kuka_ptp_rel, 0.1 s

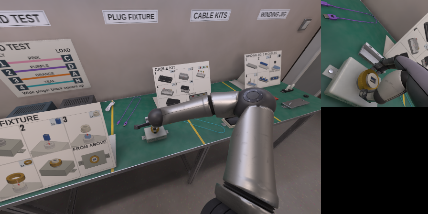R joints 135 50 34 118 65 60 -83, 505 -214 860, 0 0 -100, 90 -44 0, 39, tips 12 14 104, 20 66 105, 5 65 105, -8 34 49. Torso joints 674. Base. Camera 125 -42 1357, 68 -37 -64, -48 -88 0

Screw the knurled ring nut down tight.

PTP_REL {A1 -2.12, A2 -3.76, A3 1.34, A4 -3.77, A5 5.34, A6 5.36, A7 8.53}
GRIP(24.0)
SET_ring({ring_x 0.0, ring_y 1.0, ring_z -1.6})
